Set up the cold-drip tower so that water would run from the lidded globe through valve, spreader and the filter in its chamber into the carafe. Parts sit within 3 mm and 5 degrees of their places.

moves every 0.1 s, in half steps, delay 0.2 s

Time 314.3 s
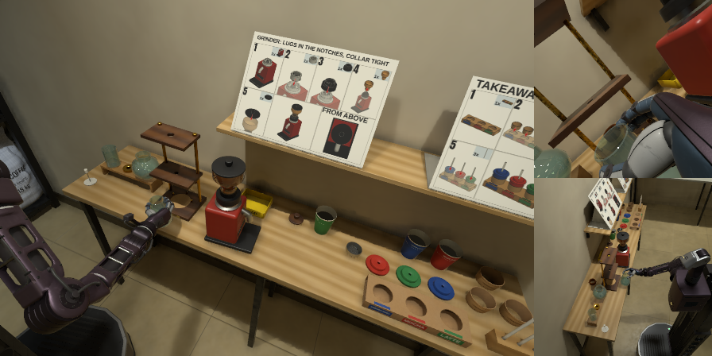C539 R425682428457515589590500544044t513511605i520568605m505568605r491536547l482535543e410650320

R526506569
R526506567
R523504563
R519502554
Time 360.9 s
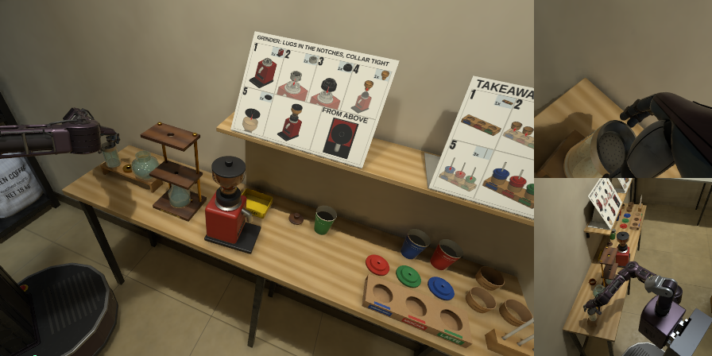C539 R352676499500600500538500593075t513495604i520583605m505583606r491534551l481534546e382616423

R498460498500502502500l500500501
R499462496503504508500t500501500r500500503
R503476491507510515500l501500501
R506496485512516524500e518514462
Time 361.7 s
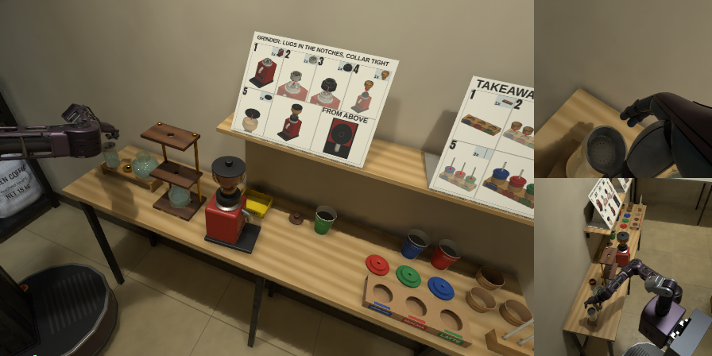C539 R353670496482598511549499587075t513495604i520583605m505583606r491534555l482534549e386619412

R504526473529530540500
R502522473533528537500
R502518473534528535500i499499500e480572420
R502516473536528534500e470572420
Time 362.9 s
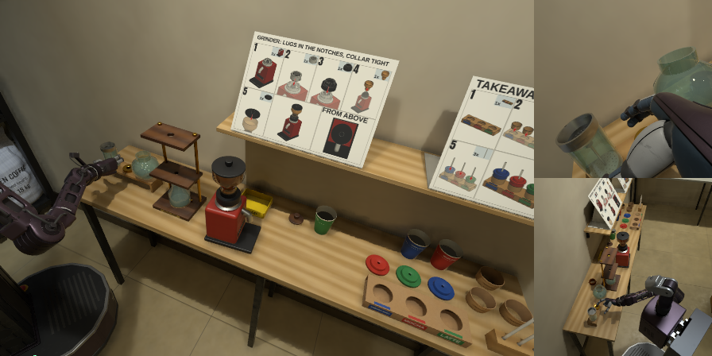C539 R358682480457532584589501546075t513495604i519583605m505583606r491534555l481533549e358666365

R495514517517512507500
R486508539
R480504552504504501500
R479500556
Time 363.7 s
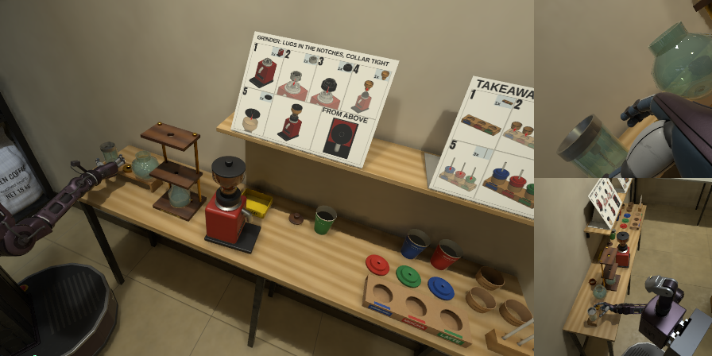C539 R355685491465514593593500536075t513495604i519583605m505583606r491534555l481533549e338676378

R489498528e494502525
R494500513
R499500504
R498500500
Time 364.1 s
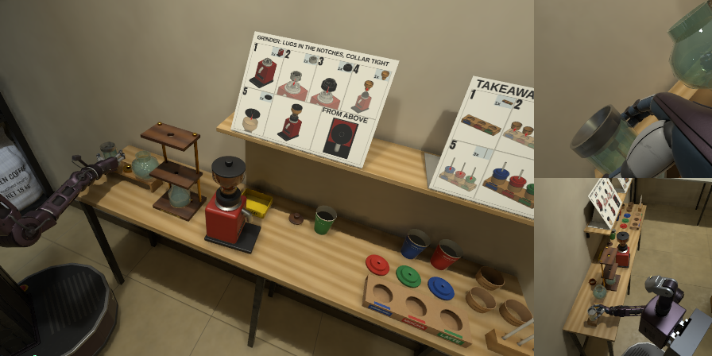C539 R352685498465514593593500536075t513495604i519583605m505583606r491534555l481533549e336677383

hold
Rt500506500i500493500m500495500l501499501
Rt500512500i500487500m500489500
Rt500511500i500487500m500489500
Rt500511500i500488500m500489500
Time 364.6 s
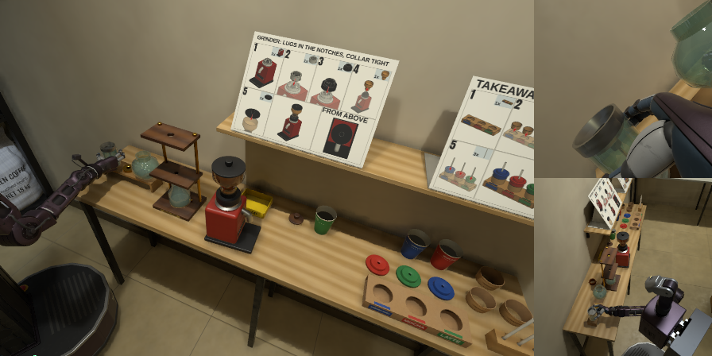C539 R352685498465514592593500536068t513499605i519579605m505580606r491534555l482533550e336677383

Rt500501500i500499500m500500499
Rt500508500i500497500m500499499r500500499l500500499
Rt501517499i500494500m500496499r500500497l500500498
Rt501520498i499491500m500492499l501500498
R500496502t501518498i499490500l501500498
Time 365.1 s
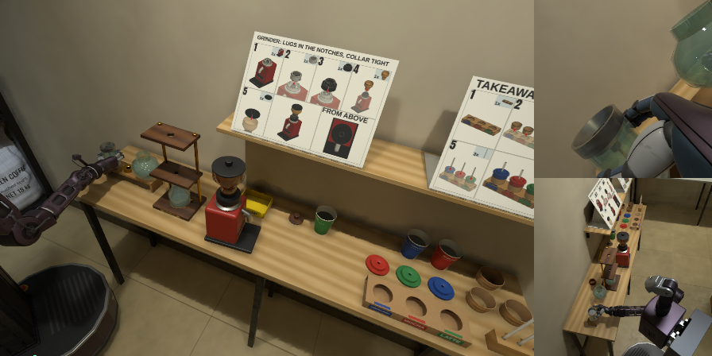C539 R352685498465514592593500536053t513506605i520572605m505573605r491534555l482533550e336677383

R500478502t501520498i499487499m500490499r500500498l501501498
R500454502r500500498
R500434498r500500498l500500498
R505428493
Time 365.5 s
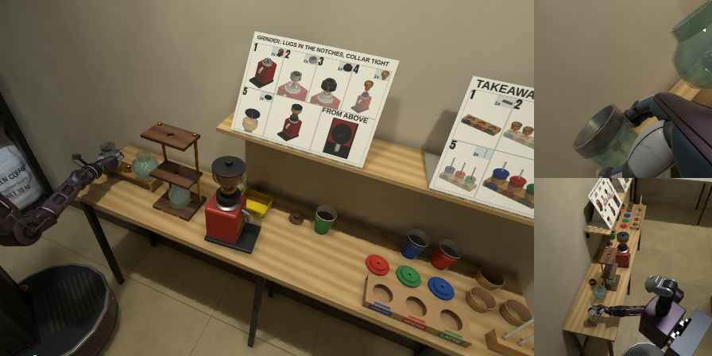C539 R353683498465514593593500536052t512508605i519572605m505572605r492534552l483533547e340676383

R518436475500502500500t503520497r500500498l500500498
R535448454500506500500e549476455
R551458430500508500500
R561462417500510500500r500501498l500501499
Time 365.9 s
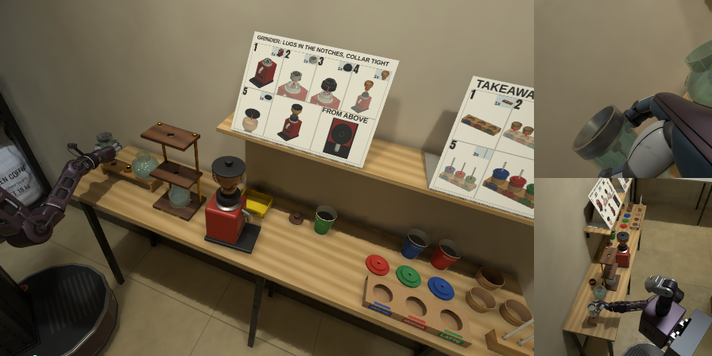C539 R355670495466514593594500535051t512507605i520571605m506572605r492534550l482533545e350671378

R566464412500510500500
R568466413502512500500e528462416
R571466415502512500500e527456418
R573468417500512498500e523450421
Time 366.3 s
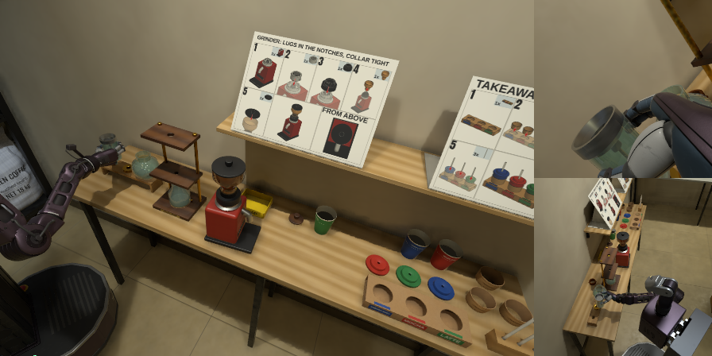C539 R369662478472515595596501528051t512507604i520571605m506572605r492535548l482534544e358664362

R574468421500512500500t503520498r500501499l500501499e518448426
R576468424500512500500e515446433
R581468425500514500500e508450438
R583470427500514498500e501456445
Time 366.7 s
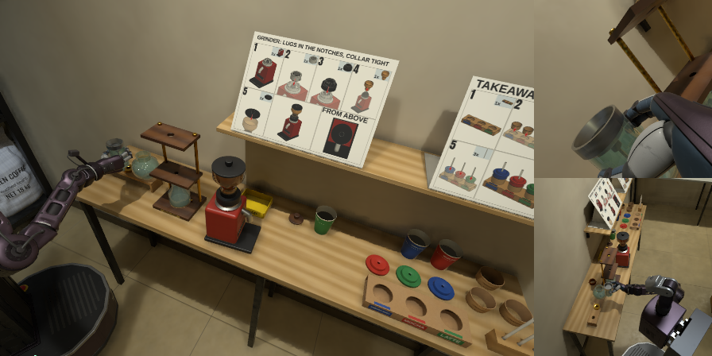C539 R384656461480514597598501520052t512507604i520571605m506572605r492535547l482535543e362654346

R585472427502514500500e496462450
R585472427502514500500e494462454
R583476427500514500500
R581480427500514498500
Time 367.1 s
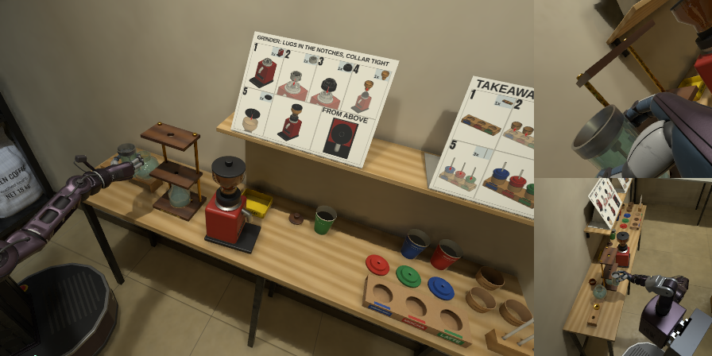C539 R402650445489514598599500511052t513507604i520571605m506571605r492536547l482535543e362645336

R575486441500512498500
R567490462500510500500
R555494503500508500500
R545498539500506500500
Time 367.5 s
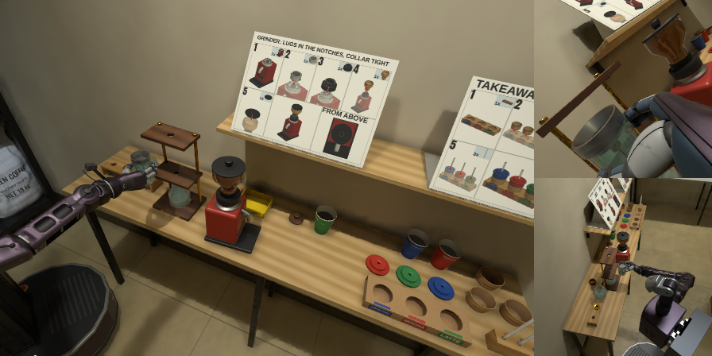C539 R419646432498514599600500502052t513507604i520571605m506571605r492536547l482535543e363638331

R539500562
R533502574
R529502576
R525500577
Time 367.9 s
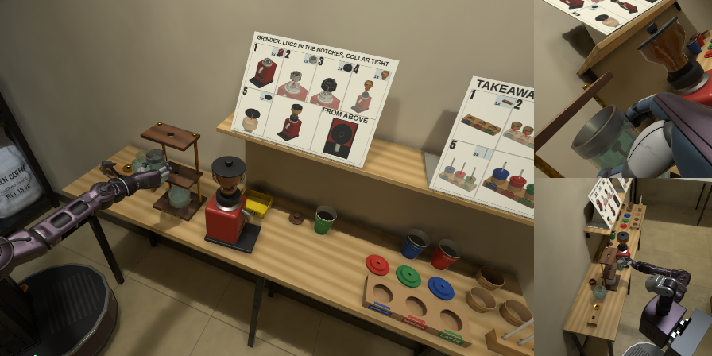C539 R428646440501514599600500499052t513507604i520571605m506571605r492536547l482535543e371641341

R521500565
R515500550
R507500529
hold
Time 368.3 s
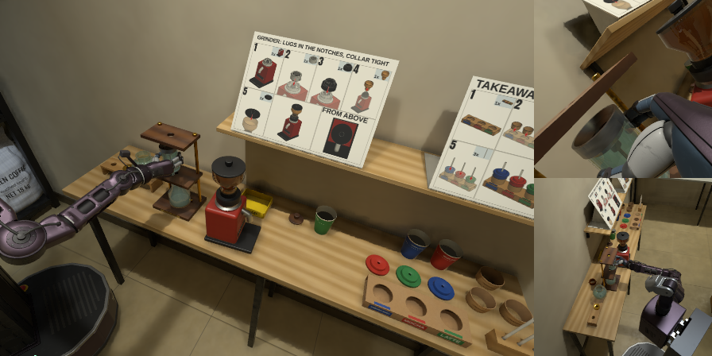C539 R434646454501514599600500499052t513507604i520571605m506571605r492536547l482535543e377643354

hold
hold
R496504499
R494512499
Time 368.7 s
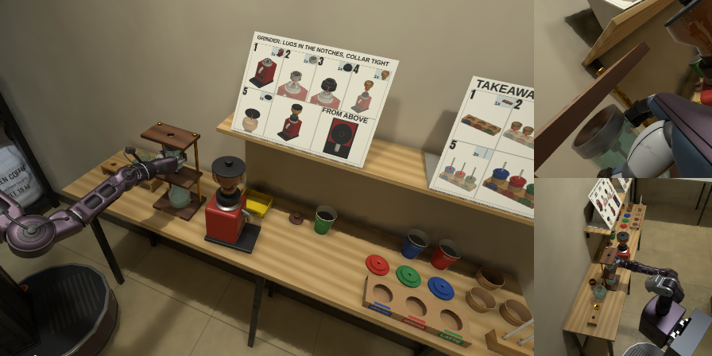C539 R435647456501514599600500499052t513507604i520571605m506571605r492536547l482535543e377643355

R496516501
R496516501
R496524503
R496532503
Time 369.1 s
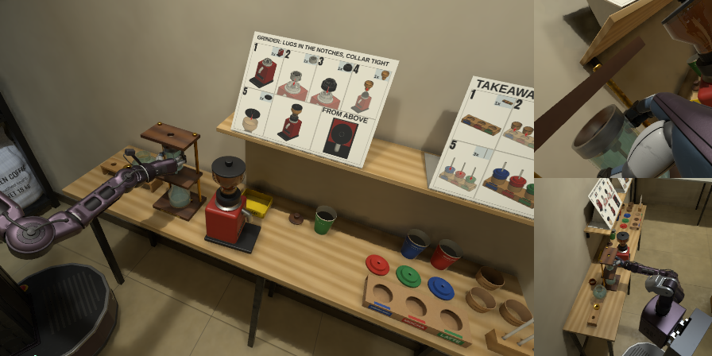C539 R434649456501514599600500499052t513507604i520571605m506571605r492536547l482535543e376645356

R498530502
R498524502
R498514502
hold
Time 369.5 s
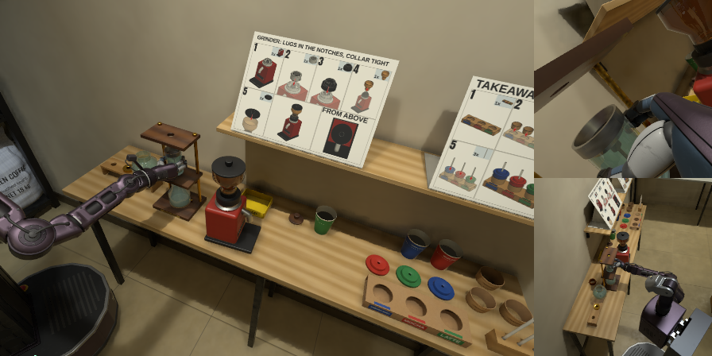C539 R434655456501514599600500499052t513507604i520571605m506571605r492536547l482535543e373649358

hold
hold
R500500502
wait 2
R498498502
hold
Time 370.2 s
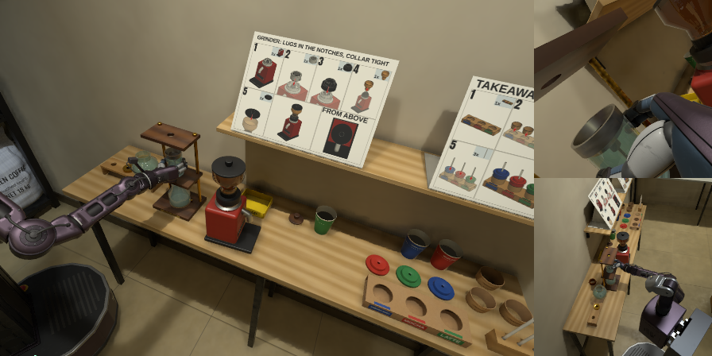C539 R435656456501514599600500499052t514507605i520571605m506571605r492536547l482535543e373650358

hold
Rt501511500i500494500m499496500
Rt501500500i500499500m500499500
Rt500498500i500502500m500502500
Rt500496500i500504500m500504500
Rt500491500i500511500m500511500r500500501l500500501
Rt500490500i500511500m500511500r500499505l501498503
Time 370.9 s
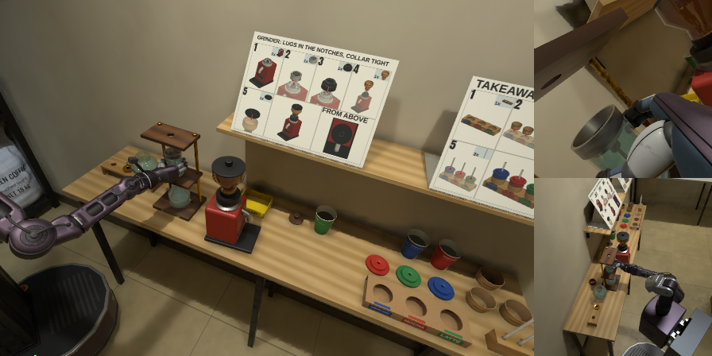C539 R435656456501514599600500499056t513504605i520572605m506572605r492536547l482535543e373650358

R498498500t499494500r500499504l500499503
Ri500502500l501498503
R496498490t500505500i500495500m500496500r500499505l500499505
R497498470i500495500
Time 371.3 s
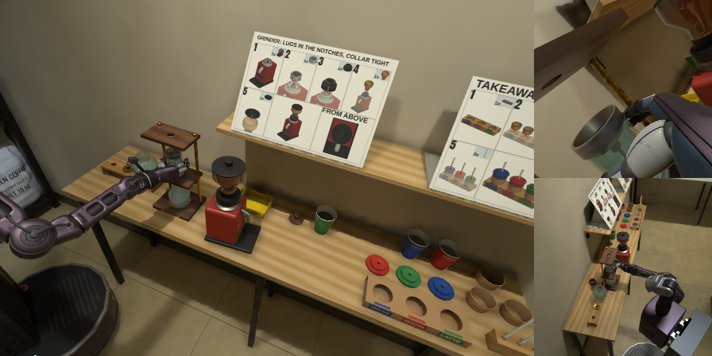C539 R435656456501514599600500499077t513494605i520584605m506584606r492535551l482534546e373649358

R495498448i500496500m500496500
R495500434t500503500i500498500m500497500
R489502435496496501500t500504500i500498500
R481502448490490500500t500502500
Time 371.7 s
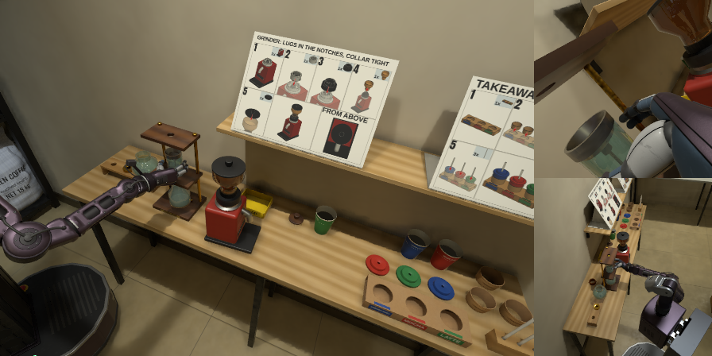C539 R434656449501514599600500499067t513499605i520579605m506579606r492534555l482533550e371648351

R466500469479484497500t500506500i500497500m500496499r500500499l500500499
R454502490469476497500t499499500i500500499m500499500r499500500l501500500
R444504503462470494500i500501500
R442506508460470493500r500500501
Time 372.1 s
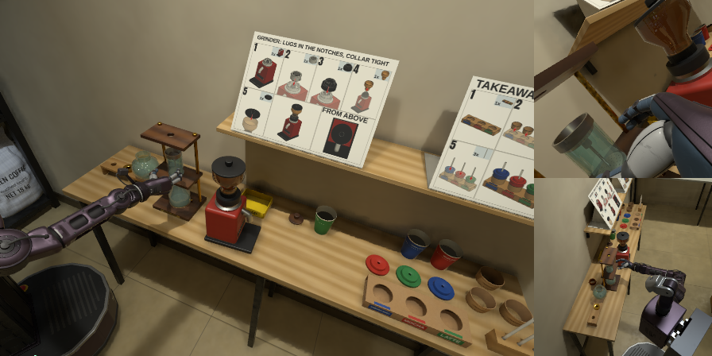C539 R430657440494524597600500507059t513504605i520576605m505576605r492534555l482533550e373636340

R440506514458470491500
R435504523458470489500e535420514
R430502540457468487500e533442529
R426500563459466485500
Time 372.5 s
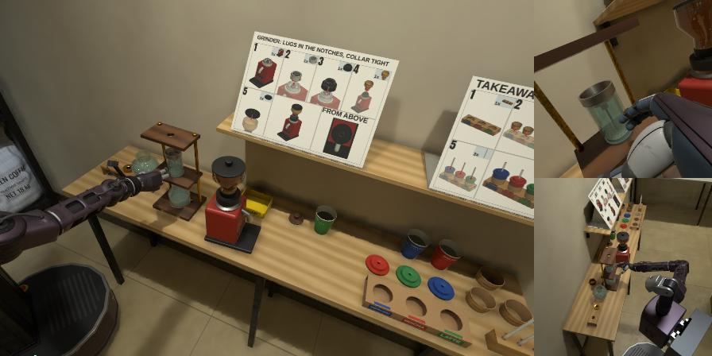C539 R416659442476553581596499530063t512501605i520578605m506577605r492534556l482533550e381617340

R423494586460466482500
R422492602462468482500
R421490609464470480500e544488616
R421488611466470477500e538478629
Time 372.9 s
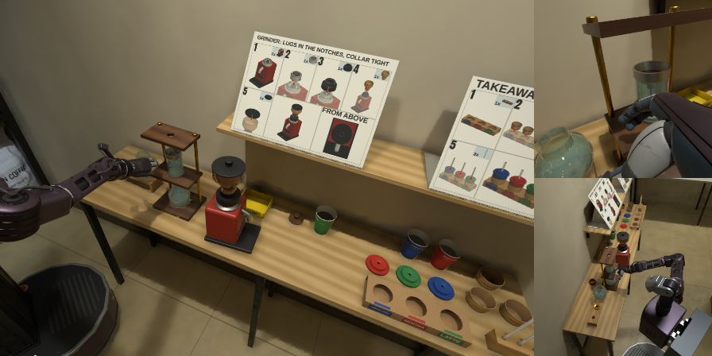C539 R400659457468576557586499551063t512501605i520577605m506577605r492534556l483533550e389613355

R421492609467470473500e528474641
R424506600467472471500
R430522587464476468500
R435538574464478466500
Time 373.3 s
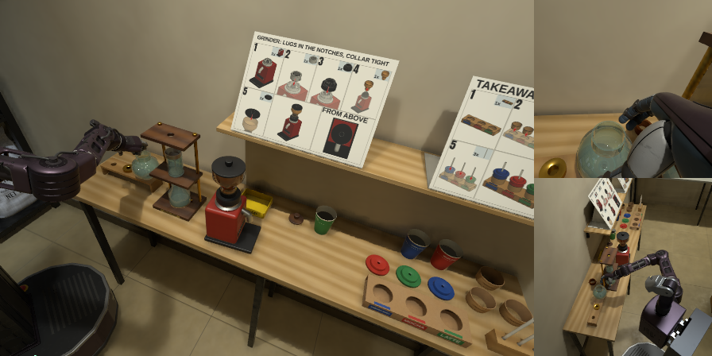C539 R387659475472590534575499566063t512501605i520577605m506577605r492534556l483533550e395608383

R441552559465480463500
R447560546467484463500e465504616
R455562536472486464500e459510604
R466566528477490471500e461522580
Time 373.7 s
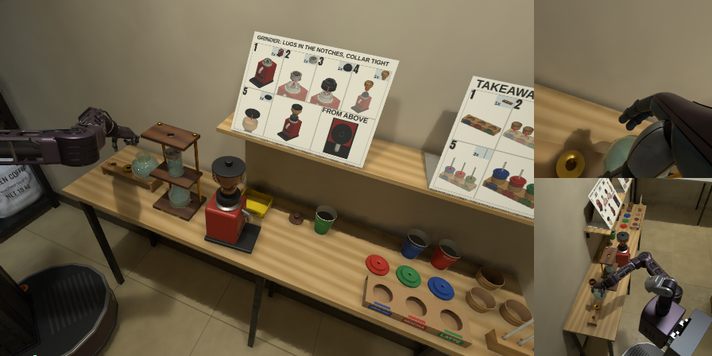C539 R375668488492599507564500577063t512501605i520577605m506577605r492534556l483533550e390608409

R476574516484492480500e467536554
R493576505492496489500
R501572496
R505560493
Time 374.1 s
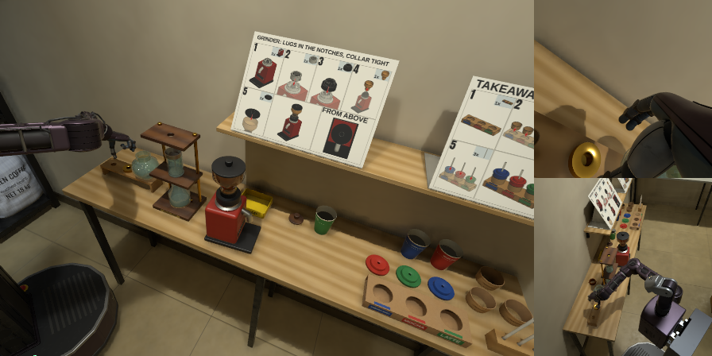C539 R370682493510599492558500581063t512501605i520577605m506577605r492534556l483533550e383615422

R503548495
R501540496
R500532498
R500516498
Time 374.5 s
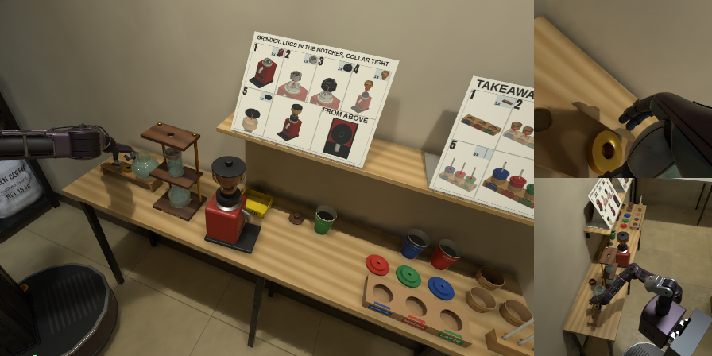C539 R371695492511599492558500581063t512501605i520577605m506577605r492534556l483533550e381622421

hold
hold
hold
Rt500508500i500491500m500491500
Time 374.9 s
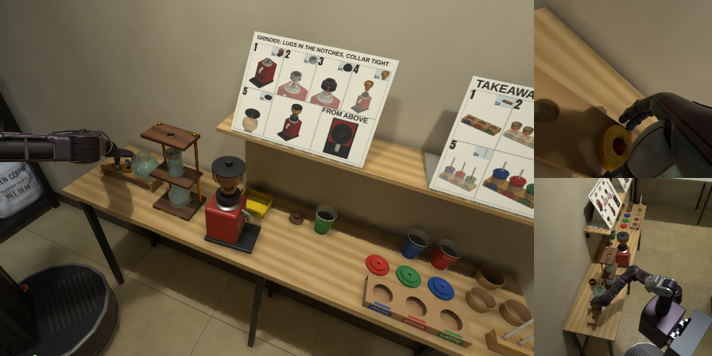C539 R371697491511599492558500581063t512501605i520577605m506577605r492534556l483533550e380624421

Rt500510500i500489500m500488500
Rt500510500i500489500m500488500
R498500500t500509500i500499500m500492500
Rt500499500m500499500
Rt501506499i500497499m500496498r500500499l500500499
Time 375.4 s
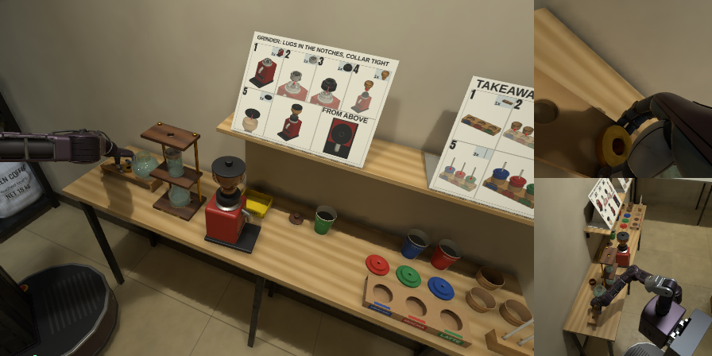C539 R372697492511599492559500581046t512510605i520570606m506566606r492534556l483533550e380624421

R498492498t501507499i500495500r500500497l500500498e503488504
R498470500t501510499i499493500m500493498
R498446500t500511499i499493500m499491499r500500497l500500498
R498428500t500513498m499490498l500500498
R502418498t500515498i500494499m500489498r500500498
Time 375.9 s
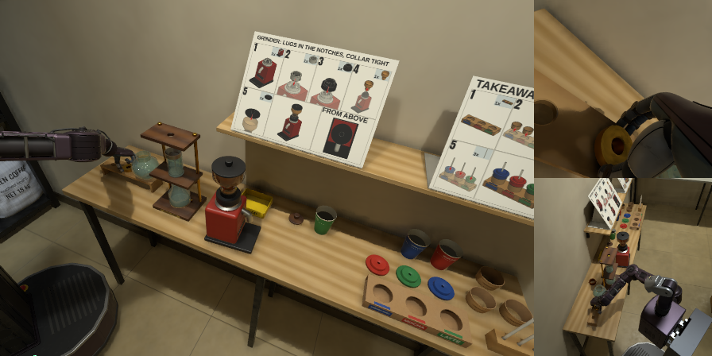C539 R371694492511599492558500581043t513511605i520566606m506566605r492533553l482533548e382620421

R511410496500496500500t500517497i500493499r500500498l501501498e520438484
R527404493500494500500t500518497m500488497r500500498e522428476
R543400489500492500500
R554396483500492500500t500519497i499493499r500501498l500500498
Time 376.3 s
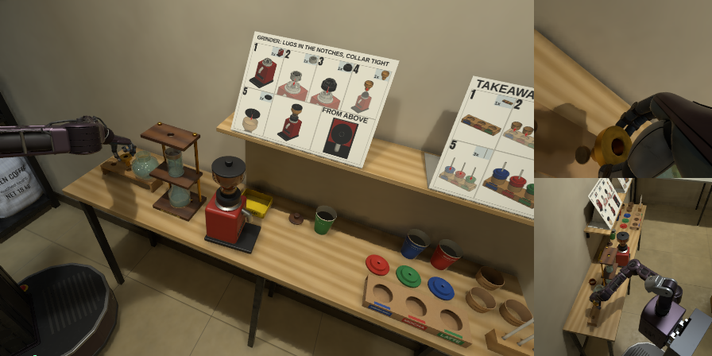C539 R373677491511599493557500582041t513511605i520565605m506565606r492533551l482533546e386608417

R556394480500492500500
R553394479498492498500
R551394475498494498500e510434450
R550394471500496500500r499501499l500501499e507438446
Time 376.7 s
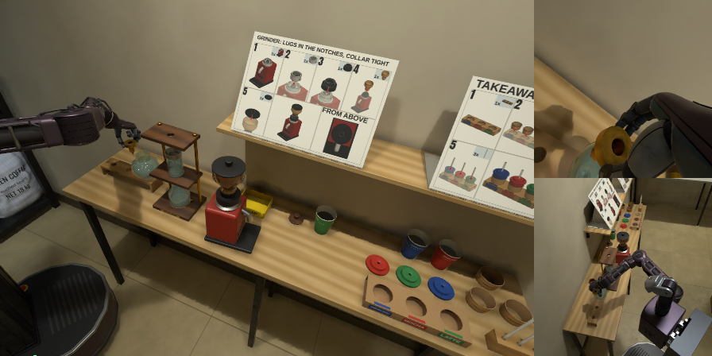C539 R384656488512599493553500585041t513511605i520565605m505565606r492534549l482534544e390595407

R549394467e503442447
R547394466
R545394464
R546400462500502498500r500501499l500501500
